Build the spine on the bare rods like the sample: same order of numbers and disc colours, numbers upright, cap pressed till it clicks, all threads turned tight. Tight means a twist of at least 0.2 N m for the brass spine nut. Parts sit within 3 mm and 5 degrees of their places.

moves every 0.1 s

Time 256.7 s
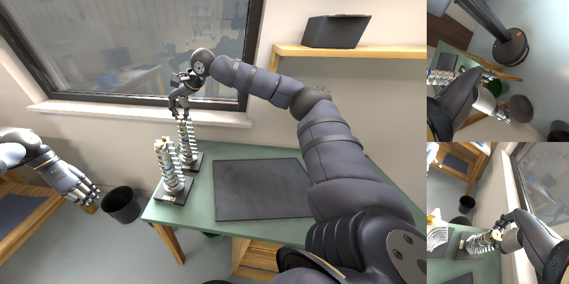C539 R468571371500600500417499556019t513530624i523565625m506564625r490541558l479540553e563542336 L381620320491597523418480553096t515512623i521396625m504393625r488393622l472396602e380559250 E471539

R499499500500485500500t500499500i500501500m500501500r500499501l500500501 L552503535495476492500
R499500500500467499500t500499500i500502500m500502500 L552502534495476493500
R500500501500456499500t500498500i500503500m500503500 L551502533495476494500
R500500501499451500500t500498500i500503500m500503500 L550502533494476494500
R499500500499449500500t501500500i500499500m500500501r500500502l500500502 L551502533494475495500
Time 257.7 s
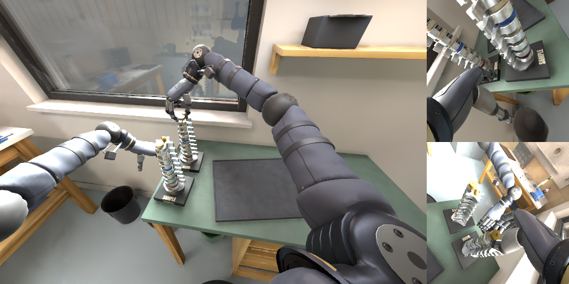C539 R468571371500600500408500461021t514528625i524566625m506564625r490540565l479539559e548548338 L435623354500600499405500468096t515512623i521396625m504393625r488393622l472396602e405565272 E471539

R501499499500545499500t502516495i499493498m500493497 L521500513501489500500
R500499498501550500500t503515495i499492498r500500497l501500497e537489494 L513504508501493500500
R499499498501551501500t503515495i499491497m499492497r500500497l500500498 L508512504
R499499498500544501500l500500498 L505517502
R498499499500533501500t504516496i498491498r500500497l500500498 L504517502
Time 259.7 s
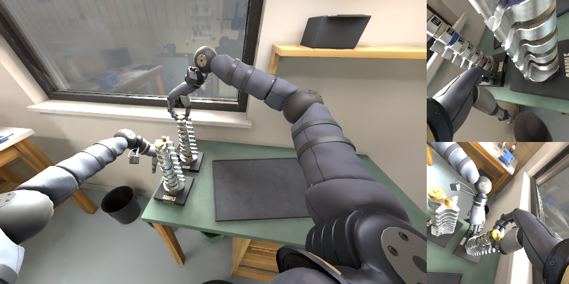C539 R468571371501600500402501517020t514529624i523565625m506564625r490540563l479540557e561545337 L444631360502600502410502457096t515512623i521396625m504394625r488393622l472396602e409570275 E471539

R499500500501536501500t503513497i499494499m500493498r500500497l500500498
R499500500500521500500t502509498i499496499m500495498r500500499
R499500501500496500500t501502499i500499499m500499499r500500501l500500501e499498500
R499500501500475500500t500498500i500501500m500501500e499504501 Lm499499501
R500500501500461499500t500498500i500503500m500503500
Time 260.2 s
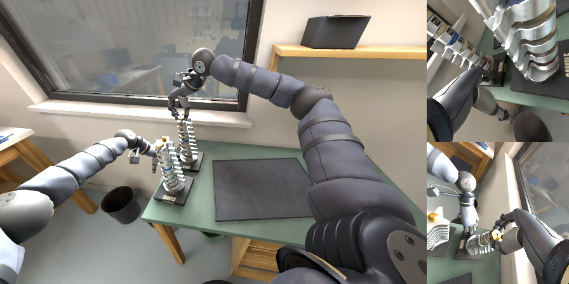C539 R468571371500600500412500548021t514528624i524565625m506564625r491540561l479540555e563542336 L444631360502600502410502457096t515512623i521396625m504394625r488393622l472396602e410570275 E471539

R500501501500454499500t499498500i500503500m500503500
R499502502500451500500
R499501503500451501500t501504500i500497500m500496500r499500505l500500504
R500501502500459501500i500497501m500496501 Lm500499500
R500501501500473500500t501500500m500496500
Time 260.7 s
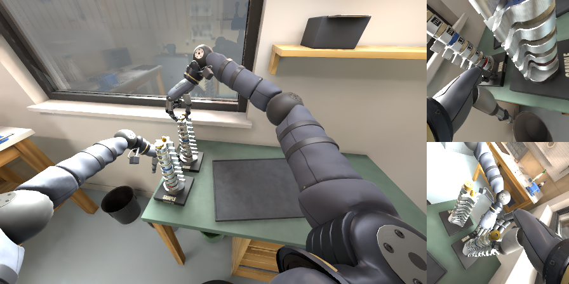C539 R468571371499600500408499460022t515527625i524565625m506565625r490540565l479539559e547548339 L444631359502600502410502457096t515512623i521396625m504394626r488393622l472396602e410570275 E471539

R500501501500499499500t500502500i500501500m501500500e499497499
R500501501501522499500t500509498i499498499m500498499r500500499l500500499e523497500
R501500501501539500500t501516496i499495498m500495498r500500497l500500497
R501500501500548500500t503518495i499493498m499492497l501500497
R500500500500549500500r500500497e532486493
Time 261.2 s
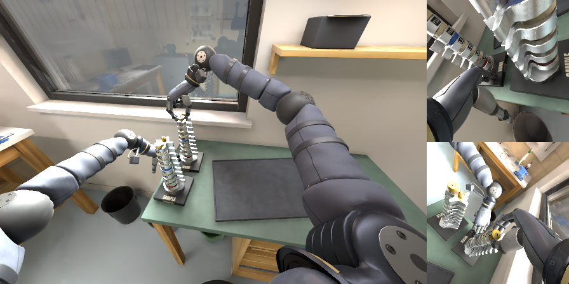C539 R468571371500600500400500492020t514530624i523565625m506564625r490540564l478540558e557546338 L444632359502600502410502457096t515512623i521396625m504394625r488393622l472396602e409570275 E471539

R499500500500548501500i499492498m500491496r500500497l501501498 Lm499499501
R499500500500540501500l501500498
R499500500500529501500t502514496i499494498m500493497r500500498l500500498
R499500501500506500500t501506499i500497499m499497499r500501500l500499500
R499500501500483499500t500499500i500501500m499500500r500500501l500500502 Lm499499500
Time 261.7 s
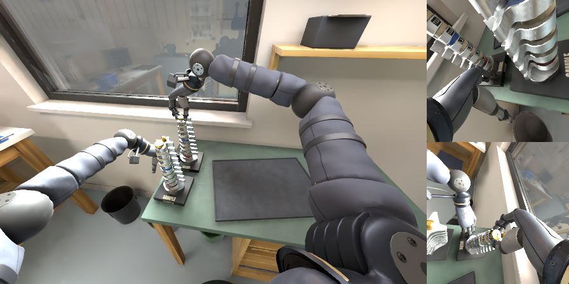C539 R468571371500600500417499555020t514529624i524565625m506564625r490540561l479540555e564541336 L444631360502600502410502457096t515512623i521396625m504394625r488393622l472396602e410570275 E471539

R500500501500466499500t500498500i500502500m500502500
R500501501500457500500t500497500i500504500m500504500r500500501 L500506500
R500501502499452500500e475510506
R500501502500449500500t500501500i500501501m501500500r500500503l500499502
R499501502500455501500t501505500i500497501m501495500r500500504l500499503
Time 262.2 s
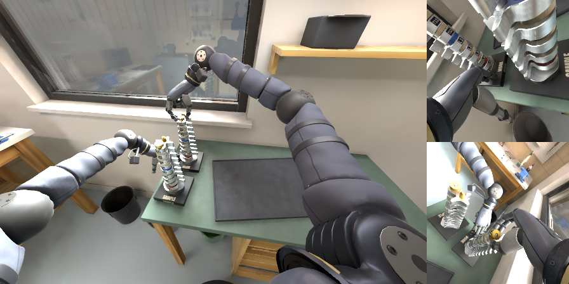C539 R468571371500600500402500479027t514526624i524569625m506568625r490540563l478539557e553546338 L444632360502600501410502457096t515512623i521396625m504394625r488393622l472396602e410570275 E471539

R499502501500466500500i500496500 Lm499499501
R500501501500480500500t500502500i500499500m499500500
R500501501500492500500t500509498i500497499m500499499r500500499l501500499
Rt500515495i499495498m500496497r500500497l501500497
Rt501518494i499493498m500493497
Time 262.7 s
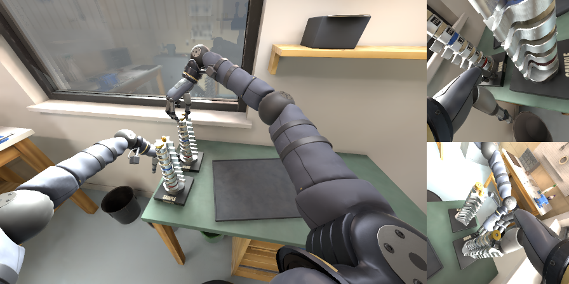C539 R468571371499600500415499448020t515529624i524564625m506565625r490540565l479539558e543547339 L444631360502600502410502457096t515512623i521396625m504394625r488393622l472396602e410570275 E471539

Rr500500497l501500497
R499500501501509499500i499493498m499492497r500500497
R499500501501522499500r500500497l501501497e523497501
R500500502501535500500m500493498r500500497
R500500502500545500500t501517495r500501497l500500498 Lm500499501
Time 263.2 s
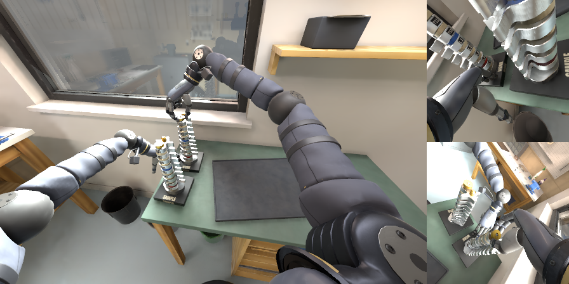C539 R468571371501600500405501468019t515530624i524564625m506564624r490540560l479539554e552547339 L444632360502600502410502457096t515512623i521396625m504394625r488393622l472396602e410570275 E471539

R500500501500549500500l500500498e534489494
R499501501500549501500t501515496i499494499r500501498
R499500501500544501500t501516495i499493498l500501499
R499500502500534501500r499501499l500501499
Rt501509498i499496499m500496499r500501500
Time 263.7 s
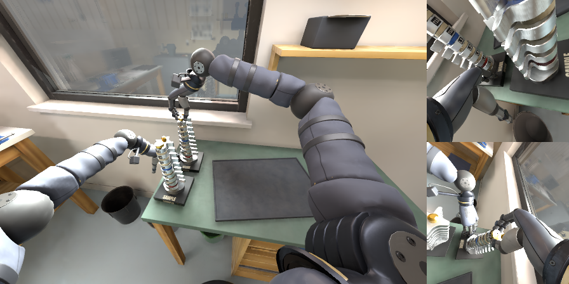C539 R468571371500600501416500554019t515530624i524563625m506564625r490541557l479540552e563541336 L444632360502600502410502457096t515512623i521396625m504393625r488393622l472396602e410570276 E471539

R500500502499492500500t500501500i499500500m500499500r500500501l500499500e500499500
R500501502499472499500t500499500i500502500m500501500
R500501502499460499500t500498500i500503500m500503500r500499500
R500501501499454500500t500497500i500503500m500504500 Lm499499501
R500501502500450500500
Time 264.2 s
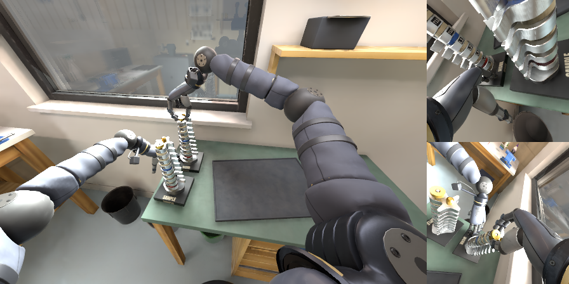C539 R468571371501600500400501506025t516527625i523567625m506567625r490540558l478539552e559545338 L444632360502600502410502457096t515512623i521396625m504394625r488393622l472396602e410570275 E471539

R500501502500452500500t499505500i500496500m500495500r500500508l501500508
R499501501500462500500i500496500m500495500
R499501501500478500500i500496500m500495500l500500506e478497499
R500501502500503500500t500506498i500499499m500499499l500500501
R501501502500526500500t501513496i500497499m500497498r500500498l500500498
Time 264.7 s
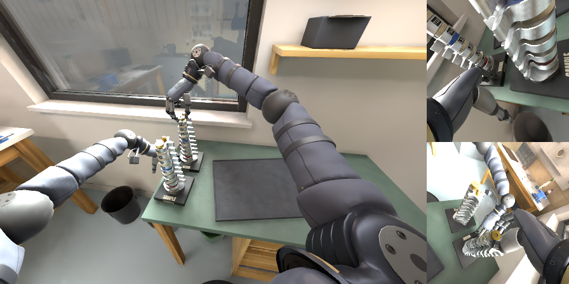C539 R468571371501600500409501458021t515528625i524564625m506564625r490540566l479539560e547546339 L444631360502600502410503457096t515512623i521396625m504393626r488393622l472396602e410570275 E471539

R501501501500541500500t501516495i499496499m500496498r500500497
R500501501500548500500t502516495i499493498m500494497l501500497e538490494 Lm499499500
R499501501500549501500t502516495m499492497r500500497
R499500500500547501500l501501497
R499500501500538501500r499500497
